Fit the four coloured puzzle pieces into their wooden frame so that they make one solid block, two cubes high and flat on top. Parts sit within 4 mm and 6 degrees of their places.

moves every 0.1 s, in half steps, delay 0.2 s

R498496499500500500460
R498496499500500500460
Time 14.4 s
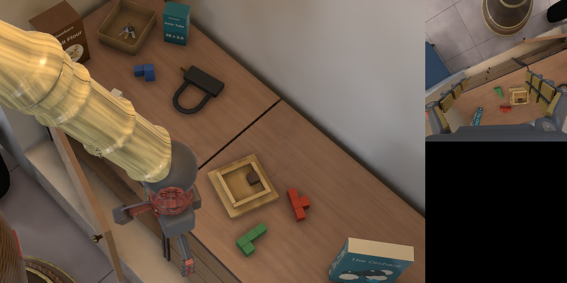C561 R492769350500600500462500592132e429615344

R500494500500500500460
R509494506
R521494513500498500500
R540494524500486500460
R559494536500472500460
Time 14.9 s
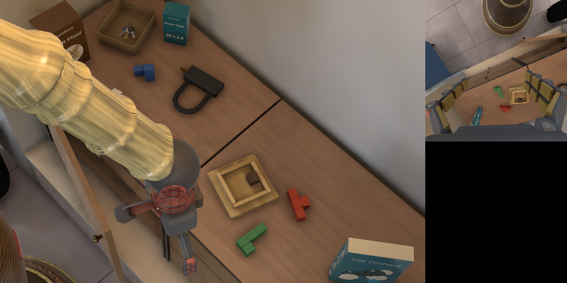C561 R494768351499600499461500592125e430615345

R571494543500458500460
R575494543501450498463
R575494545501448498500
R575494545503448499500
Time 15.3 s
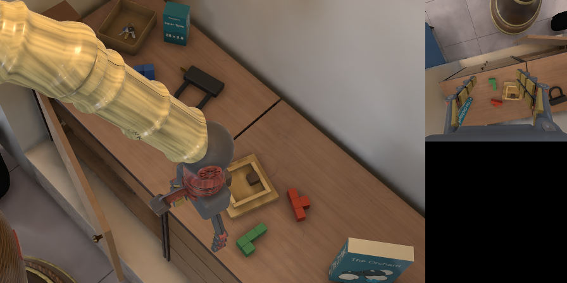C561 R506768359499600499441500581094e436618348

R575494545503448499500
R577494546501448498500
R577496546501446498500
R577494546501446498500
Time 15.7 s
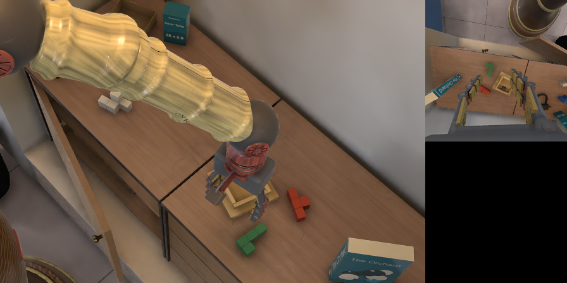C561 R525768370499600499412499548071e448627354

R575494545501448498500
R575494543501448496500
R577494546501448496500
R577494546501448498500
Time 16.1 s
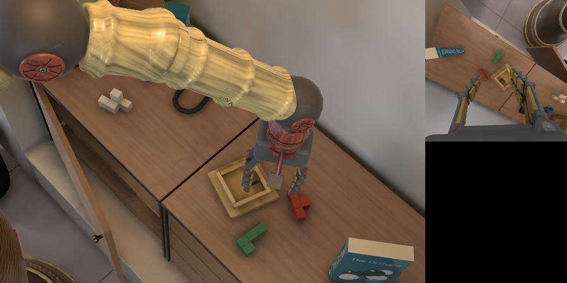C561 R542767380499600499401499510071e457637359

R574494542501454498500
R568496540501464498500
R550496531501478498500
R528498517
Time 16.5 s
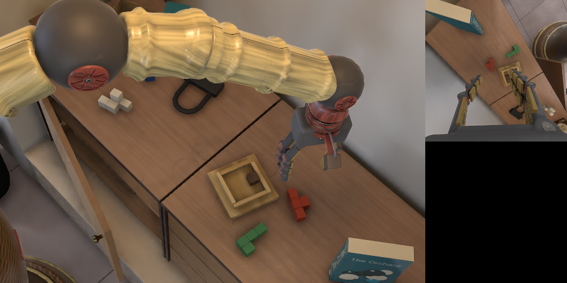C561 R558767389499600499403499477071e466649364

R509498504
R500496500
hold
R498498499503500499500
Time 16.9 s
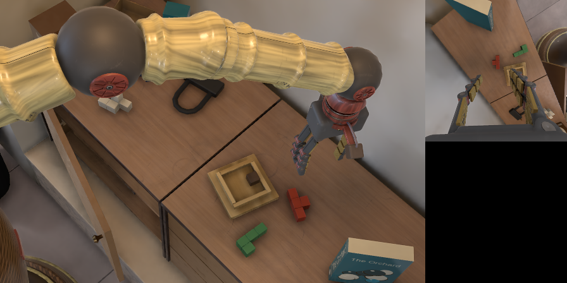C561 R562768392499600499404499473071e469653365

hold
hold
hold
hold
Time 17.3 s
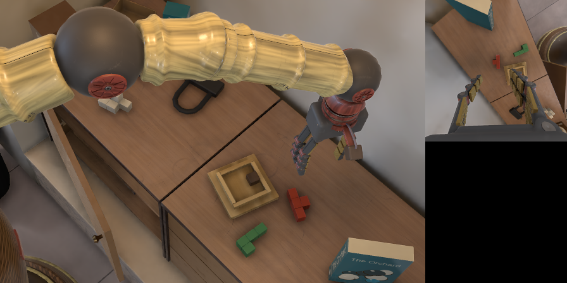C561 R562768392500600500404500473071e469653365

hold
R496492499
hold
hold
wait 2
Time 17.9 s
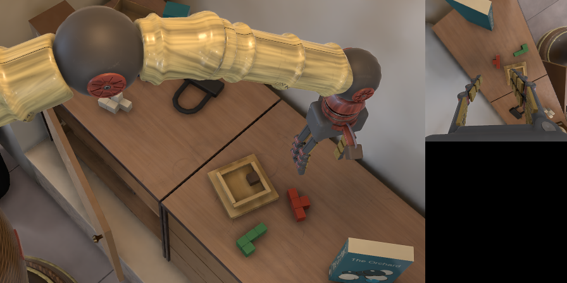C561 R562767392500600500404500473071e468652365

hold
R497502497
R497512497e509530504
R496524499e509544504
R498538499e509556506
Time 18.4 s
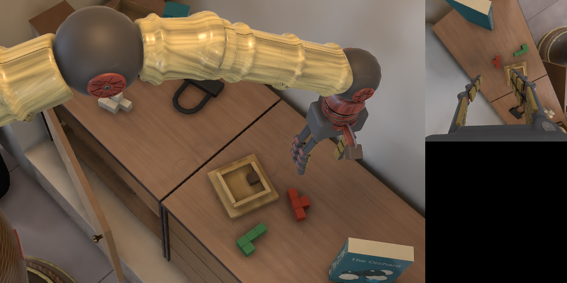C561 R562767392500600500404500473071e468652365

R498544499e511558504
R498542499e509556504
R498536499e509552504
R498528499e507548505
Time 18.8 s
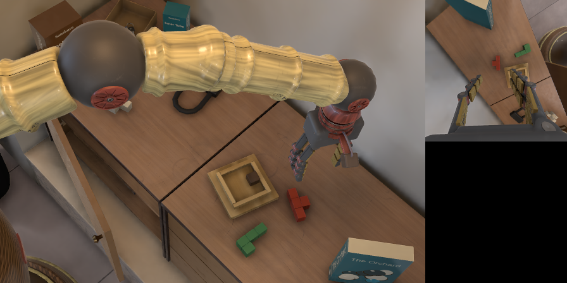C561 R562777392500600500404500473071e469662365

R496526499e507548505
R496528499e507550503
R498532499e509552504
R498532499e509550504
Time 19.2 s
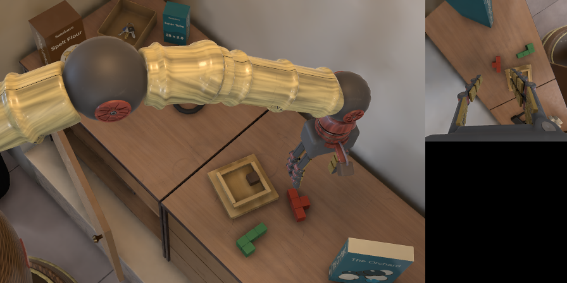C561 R562784392500600500404500473071e469669365

R498530499e507548503
R496530499e507548503
R498530499e507550503
R498532499e509552504
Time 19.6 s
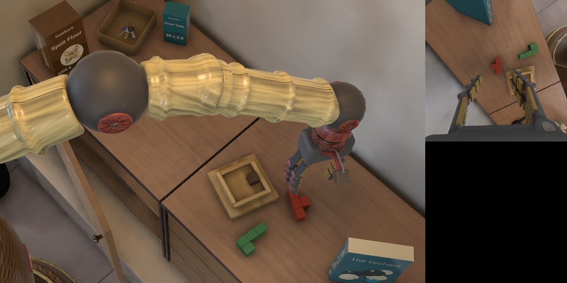C561 R562792392500600500404500473071e469677365

R498530499e509550504
R498528499e507548503
R498530499e507548503
R498530499e507548503
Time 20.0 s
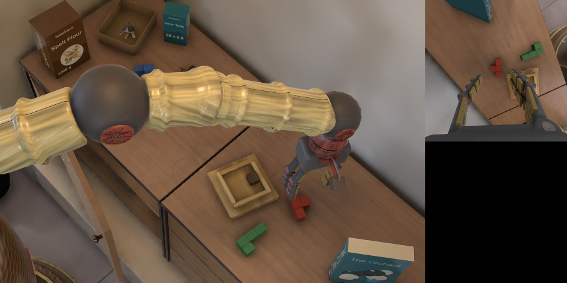C561 R562799392500600500404500473071e469684365

R499528497e507546503
R497526497e507546503
R496530499e507548503
R498528499e507548505
